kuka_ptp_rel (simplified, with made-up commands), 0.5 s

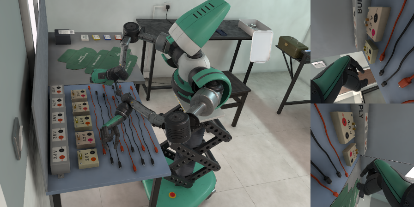R joints 108 44 -111 120 35 -107 55, 511 -252 100, 2 -80 -61, 100 2 0, 9, tips 15 29 125, 15 63 125, 6 44 74, -10 40 66, -21 39 60. L joints 100 45 -106 118 29 -109 54, 510 260 80, -1 80 -61, -100 -2 -1, 9, tips 15 -29 125, 15 -63 125, 6 -43 75, -10 -40 66, -21 -39 59. Torso joints 193. Base. Camera 677 1140 972, -29 -76 -58, -95 28 12

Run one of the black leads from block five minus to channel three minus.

R: PTP_REL {A1 -2.55, A2 -0.78, A3 -1.62, A4 -1.46, A5 -2.92, A6 0.91, A7 1.76}
R: GRIP(9.6)
L: PTP_REL {A1 -1.53, A2 -0.75, A3 -1.11, A4 -0.83, A5 -1.43, A6 0.60, A7 0.60}
L: GRIP(10.9)
L: SET_thumb({thumb_x 0.3, thumb_y 0.9, thumb_z 0.8})
L: SET_index({index_x 0.3, index_y -1.4, index_z 0.9})
